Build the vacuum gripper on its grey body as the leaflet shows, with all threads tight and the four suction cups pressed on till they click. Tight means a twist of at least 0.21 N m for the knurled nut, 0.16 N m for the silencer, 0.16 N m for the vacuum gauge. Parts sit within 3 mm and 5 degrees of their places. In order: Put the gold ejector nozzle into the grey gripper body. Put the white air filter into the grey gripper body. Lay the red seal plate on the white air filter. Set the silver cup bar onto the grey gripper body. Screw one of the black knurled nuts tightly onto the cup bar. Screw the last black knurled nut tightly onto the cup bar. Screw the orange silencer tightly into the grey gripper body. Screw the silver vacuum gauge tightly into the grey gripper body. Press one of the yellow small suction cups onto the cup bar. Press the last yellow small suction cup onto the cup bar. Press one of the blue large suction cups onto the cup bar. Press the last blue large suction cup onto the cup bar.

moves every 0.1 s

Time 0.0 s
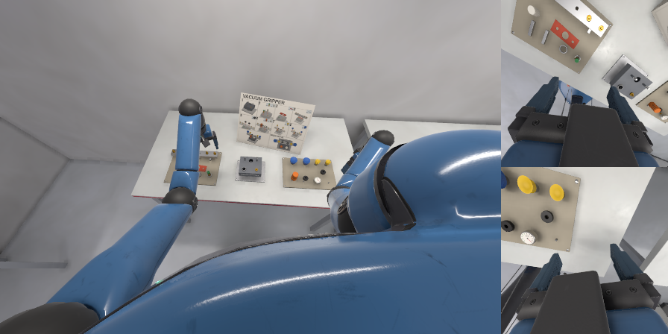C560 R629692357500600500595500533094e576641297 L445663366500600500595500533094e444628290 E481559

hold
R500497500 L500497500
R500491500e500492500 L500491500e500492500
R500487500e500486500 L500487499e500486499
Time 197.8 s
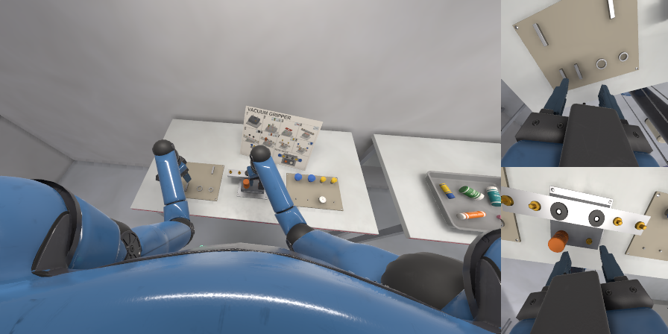C560 R509691338499600500596500529057e540650266 L413694347500600500581500441059e437652272 E506559

R548503493499483499500
R548504493500482500500
R548504493500482500500
R548505492500483499500
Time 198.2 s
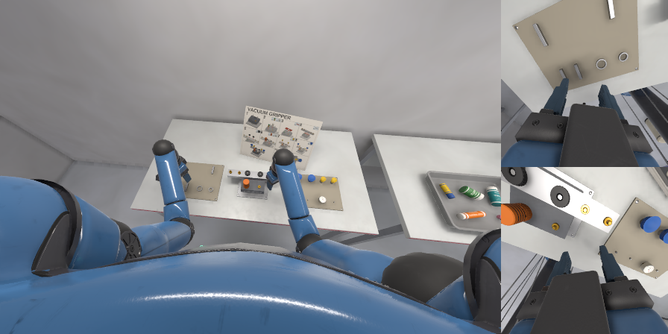C560 R530693335499600500585501553057e548653259 L413694347500600500581500441059e438652272 E506559

R548506492500483499500
R548509493500483499500
R548511493500483499500
R548513492500482499500
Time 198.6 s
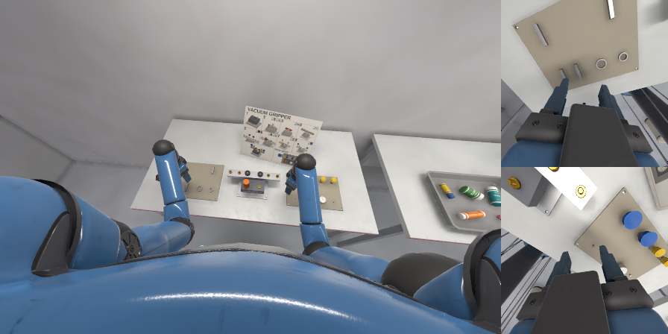C560 R551697331500600500568501573057e552654253 L413694347500600500581500441059e437652272 E506559

R548513493501482500500
R548514493500482500500
R548513493500483499500
R548513493500483499500
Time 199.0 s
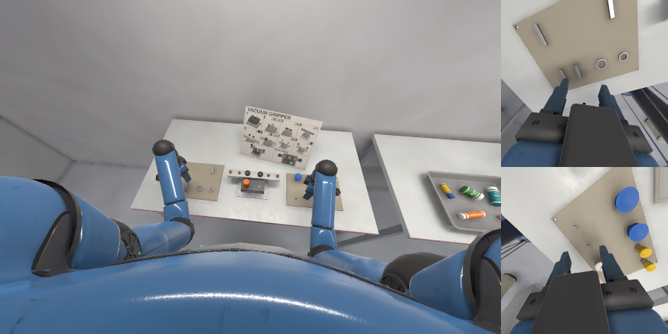C560 R573703328499600500546501589057e555654251 L413694347500600500581500441059e437652272 E506559

R547513493500483499500
R540511495500485499500
R532508496501489499500
R521505497501493499500
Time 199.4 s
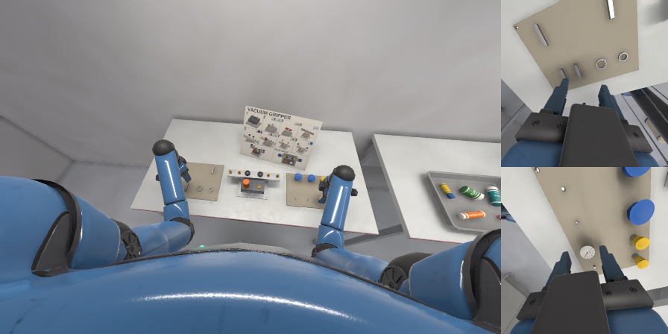C560 R588707325499600500527500596057e559654252 L413694347500600500581500441059e437652272 E506559

R512503498500495499500
R506501499
R503500500
hold
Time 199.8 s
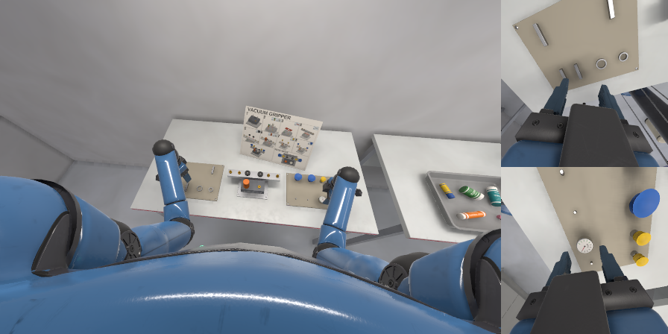C560 R594708325500600500521500598057e560654252 L413694347500600500581500441059e437652272 E506559

hold
hold
R500508500
R500516500
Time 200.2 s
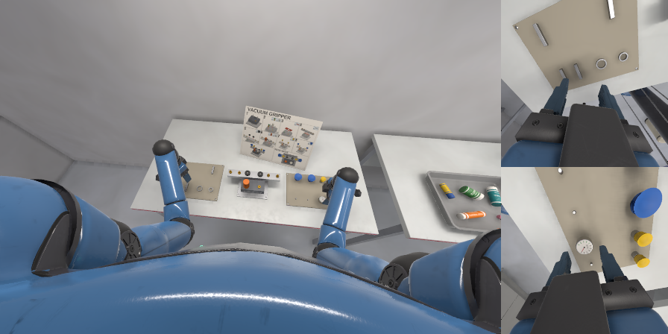C560 R594711325500600500521500598057e560654252 L413694347500600500581500441059e437652272 E506559

R500521500
R500522500
R500517500
R500509500
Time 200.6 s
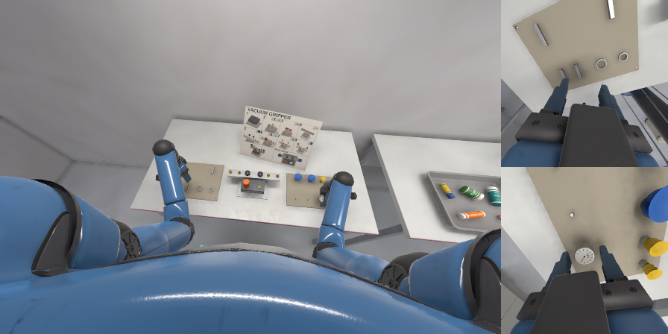C560 R594719325500600500521500598057e560654253 L413694347500600500581500441059e437652272 E506559

R500504500
R500502500
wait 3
R500500499500500500460
R500500499500500500460
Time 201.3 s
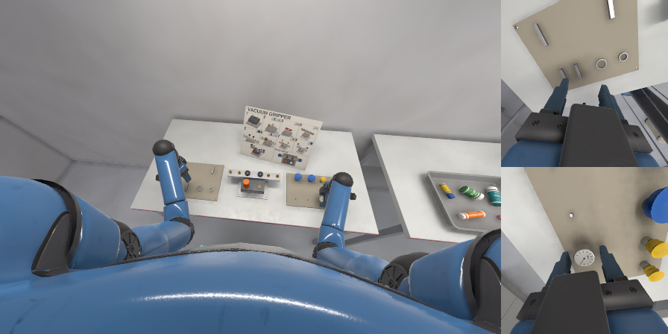C560 R594720325500600500521500598057e560654253 L413694347500600500581500441059e437652272 E506559

R500500500500500500460
hold
R500500500500500500460
R500500500500500500461
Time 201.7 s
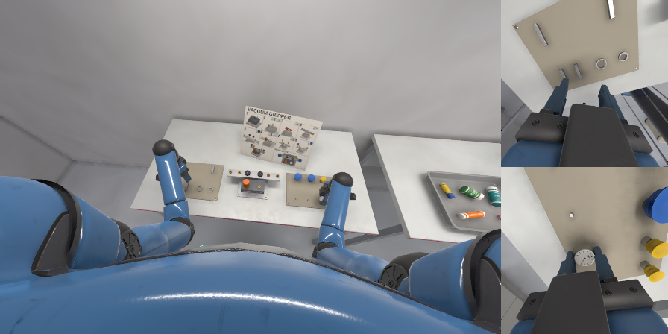C560 R594720325500600500521500598037e560654253 L413694347500600500581500441059e437652272 E506559

hold
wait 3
R500488500
R499475500500499500500
R495464501500497500500
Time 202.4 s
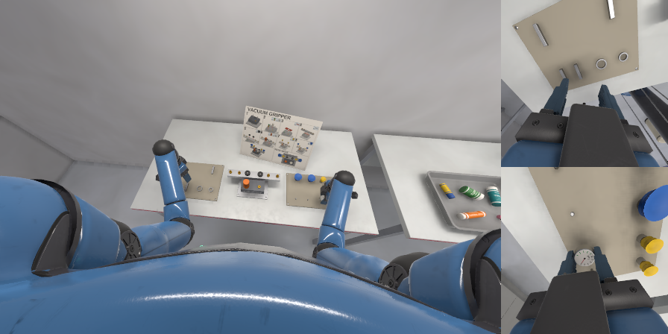C560 R594715325500600500521500598036e559654252 L413694347500600500581500441059e437652272 E506559

R488460501500495500500
R475469504500489500500
R463484506499484501500
R458491507499481501500
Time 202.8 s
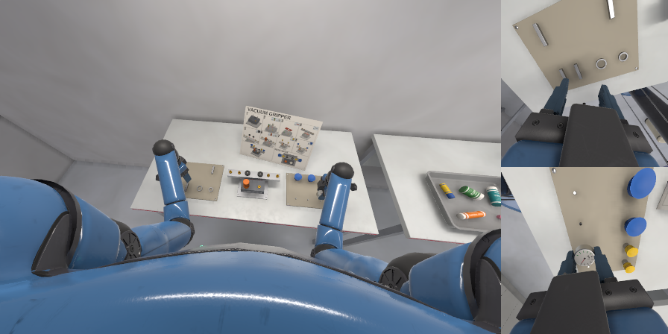C560 R583702327500600500505500600036e557654252 L413694347500600500581500441059e437652272 E506559

R457492507500481500500
R457492507500481500500
R457493506500481501500
R458492507500481501500
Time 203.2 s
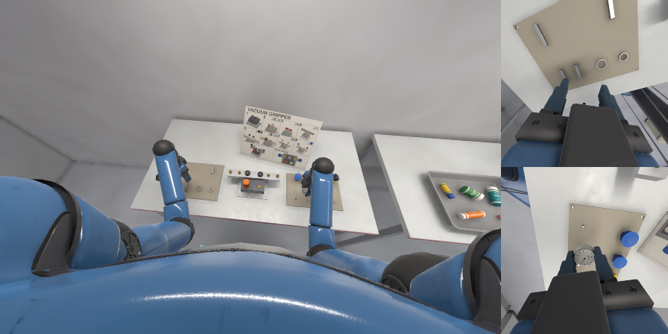C560 R565699330501600500476500597036e554654251 L413694347500600500581500441059e437652272 E506559

R458492507500481501500
R458492507500481501500
R458493507500481501500
R458493507500482500500
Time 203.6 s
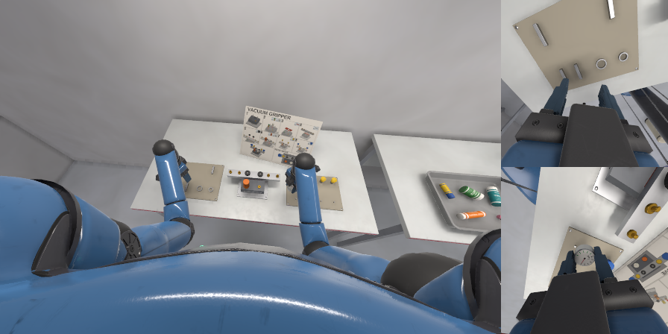C560 R548696332500600500452500588036e551654255 L413694347500600500581500441059e437652272 E506559

R457494507500482500500
R457496507500481501500
R458498507500481501500
R458499507500481501500
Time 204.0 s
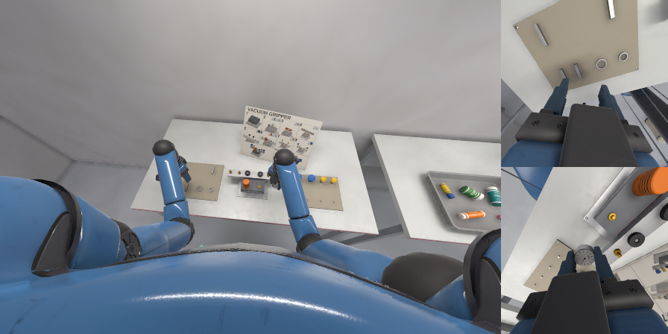C560 R527694336501600500427500568036e546652260 L413694347500600500581500441059e437652272 E506559

R459500506500482501500
R464500506500484500500
R471501505501487500500
R482504503501492501500
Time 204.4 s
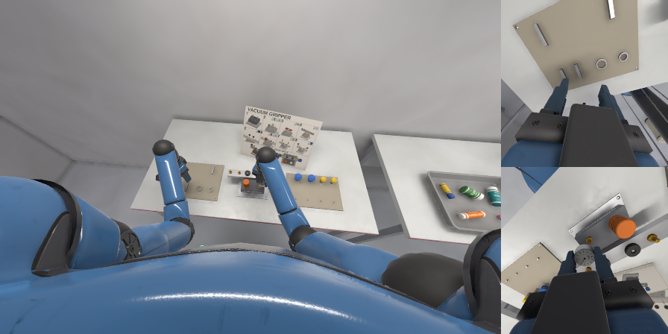C560 R511694338501600500412501548036e541650266 L413694347500600500581500441059e438652272 E506559

R493506501500497501500
R498505500
hold
R500500499500499500500
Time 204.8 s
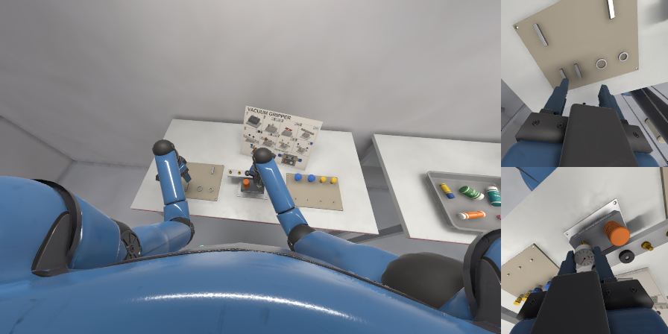C560 R509696339500600500411500546036e540650266 L413694347500600500581500441059e437652272 E506559

hold
hold
R500500500
hold
hold
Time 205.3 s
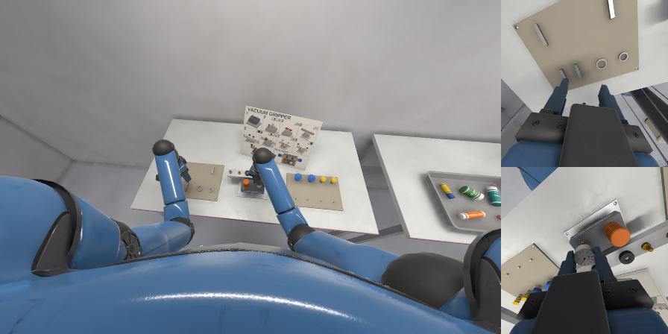C560 R509696339500600500411500545036e540650266 L413694347500600500581500441059e438652272 E506559

R501503500
R501507500
R501508500
R500507500
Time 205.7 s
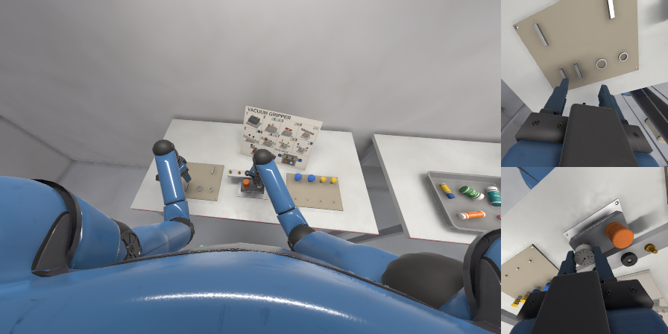C560 R509699339500600500411500545036e540650266 L413694347500600500581500441059e437652272 E506559

R500506500
R500504500
R501502500
hold
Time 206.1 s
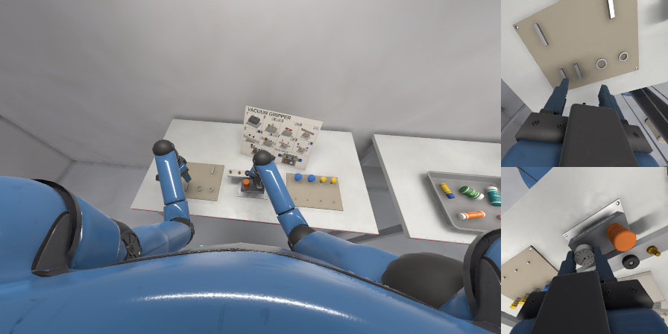C560 R509700339500600500411500545036e541650266 L413694347500600500581500441059e438652273 E506559

hold
R501502500500523500500
R501502500500545500500
R501502500500553500500
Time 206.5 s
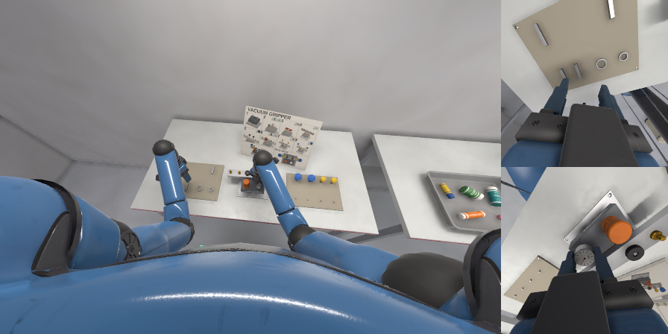C560 R509700339500600500430500571036e540650266 L413694347500600500581500441059e438652272 E506559

R501502500500554500500
R501502499500554500500
R501502499500553500500
R501502499500554500500
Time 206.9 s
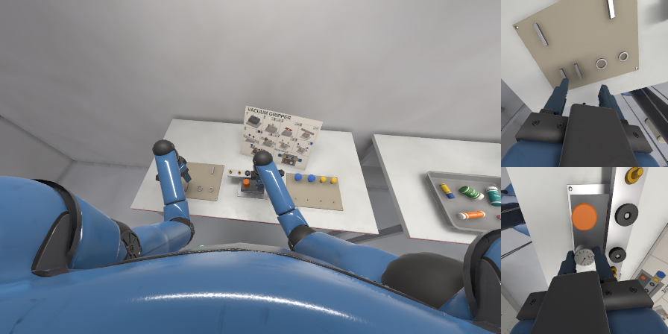C560 R510701339500600500503500600036e541650265 L413694347500600500581500441059e438652272 E506559

R501502499500554500500
R501502499500554500500
R500502500500553500500
R500502500500554500500
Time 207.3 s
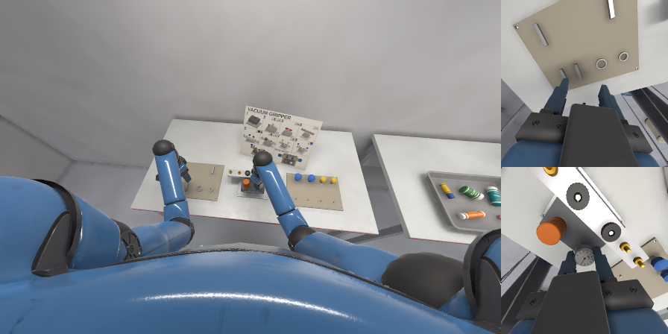C560 R509701339500600500574500567036e541650265 L413694347500600500581500441059e438652272 E506559

R500502500500554500500
R500502500500553500500
R500502500500554500500
R500502500500554500500
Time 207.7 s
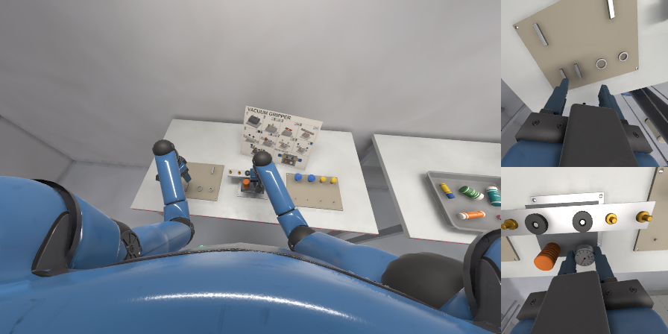C560 R509701339500600500600500493036e540650265 L413694347500600500581500441059e438652272 E506559

R500502500500554500500
R500502500500553500500
R500502500500553500500
R500502500500554500500
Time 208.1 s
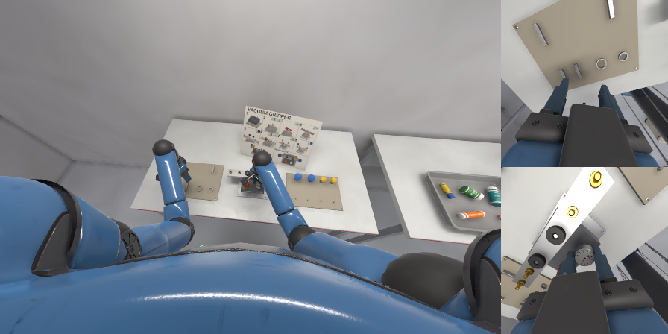C560 R509701339500600500564500423036e540650265 L413694347500600500581500441059e437652272 E506559

R501502501500554500500
R501502501500554500500
R501502501500554500500
R501502501500554500500
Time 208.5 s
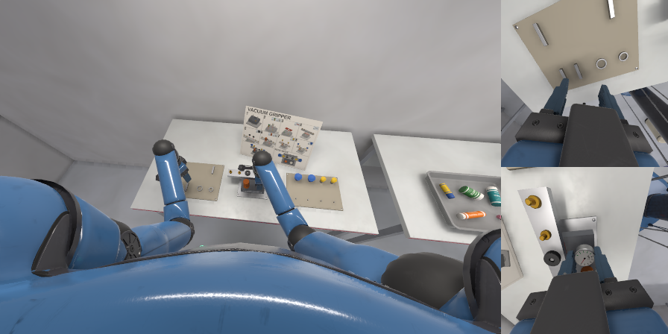C560 R509701339500600500498500400036e540650266 L413694347500600500581500441059e438652273 E506559

R501502501500554500500
R501502500500553500500
R501502500500550500500
R501502500500532500500
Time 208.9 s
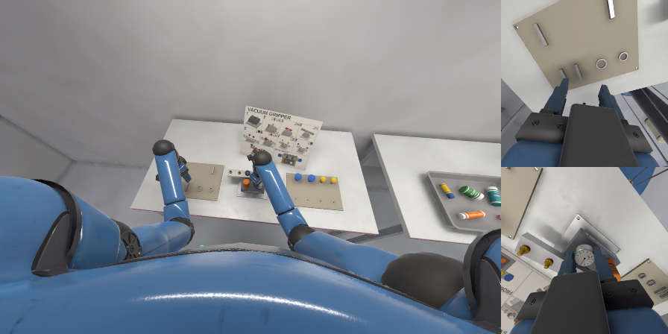C560 R509701339500600500422500438036e540650266 L413694347500600500581500441059e438652272 E506559

hold
hold
hold
R501502500500501500510
R501502500500501500508
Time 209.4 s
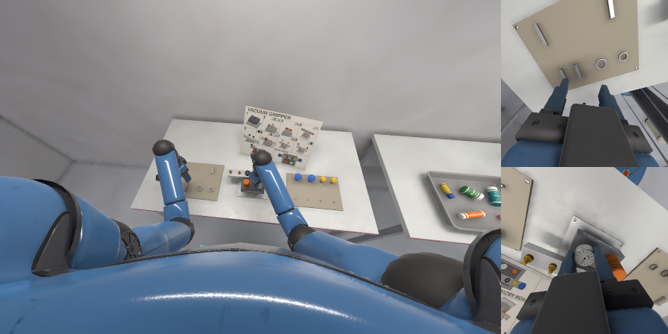C560 R509701339500600500416500446036e540650266 L413694347500600500581500441059e438652272 E506559

R501502500500500500500
hold
hold
hold
hold
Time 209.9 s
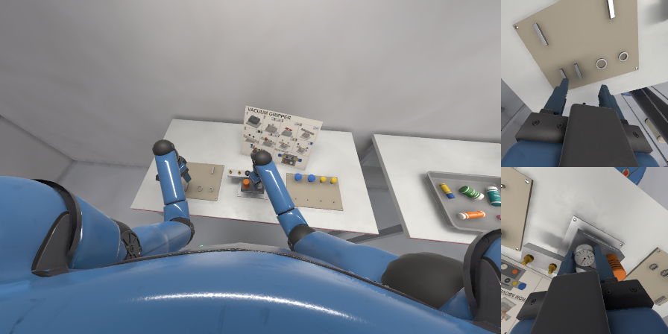C560 R509701339500600500416500446044e540650266 L413694347500600500581500441059e438652272 E506559

hold
hold
hold
R500499500500488500500
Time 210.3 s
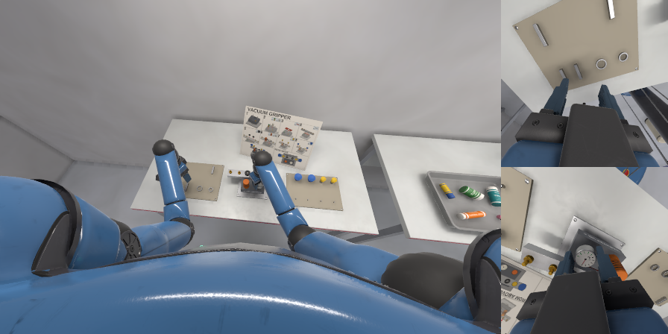C560 R509701339500600500417500444044e540650266 L413694347500600500581500441059e437652272 E506559

R500499500500468500500
R500499500500454500500
R500500499500449500500
R500500499500448500500
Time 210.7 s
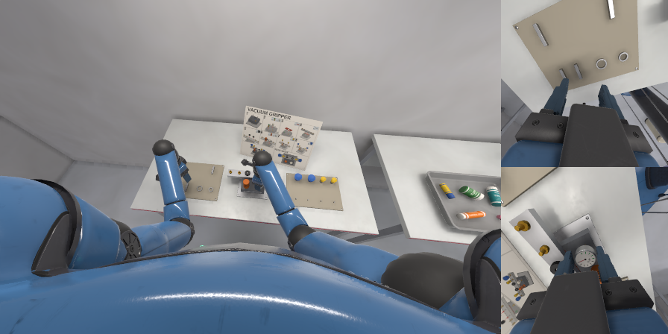C560 R509701339500600500462500407044e540650266 L413694347500600500581500441059e437652272 E506559

R500500500500448501500
R500499500500449501500
R500499500500449500500
R500500500500449500500
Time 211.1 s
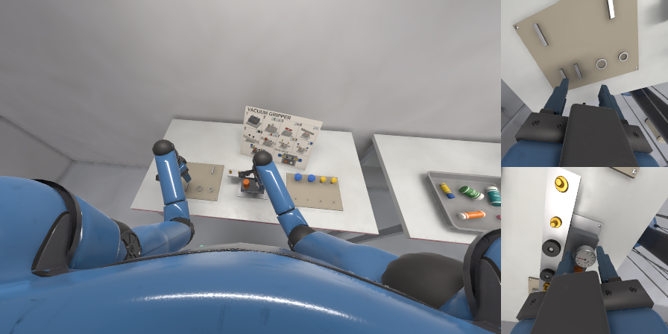C560 R509701339500600500547500412044e540650266 L413694347500600500581500441059e437652272 E506559

R500500500500449500500
R500500500500449500500
R500500499500448500500
R500499499500448500500
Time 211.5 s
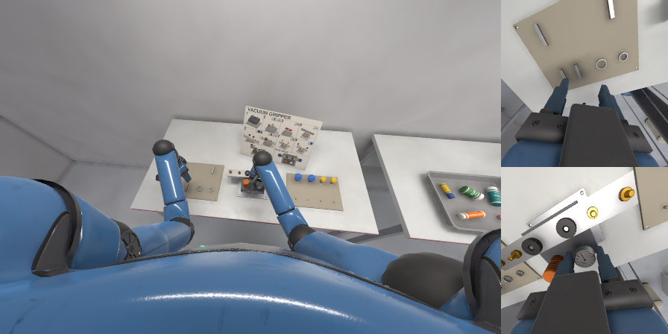C560 R509701339500600500596500471044e540650266 L413694347500600500581500441059e437652272 E506559

R500499500500449500500
R500500500500449500500
R500500500500449500500
R500500500500449500500
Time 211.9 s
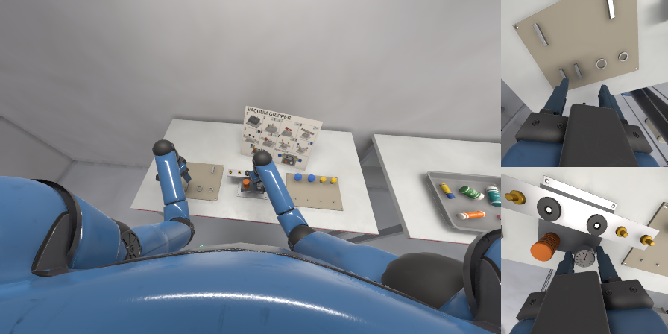C560 R509701339500600500589500547044e540650266 L413694347500600500581500441059e437652272 E506559

R500500500500449500500
R500500499500449500500
R500499499500448500500
R500499500500448500500
